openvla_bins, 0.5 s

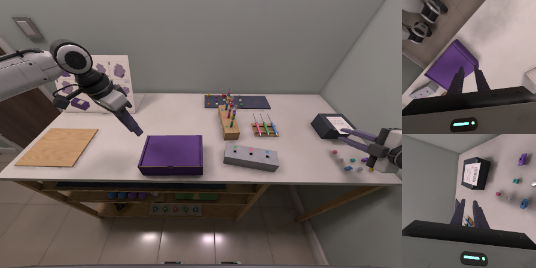R 564 3 564, 0 -33 94, 0 94 33, 24. L -236 -15 516, 17 59 79, -81 -37 45, 30. Base. Head 0 48. Camera 1326, 0 -67 -74

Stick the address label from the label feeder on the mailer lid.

157 131 135 132 128 129 48 128 128 128 128 128 128 59 128 128 128 128 128
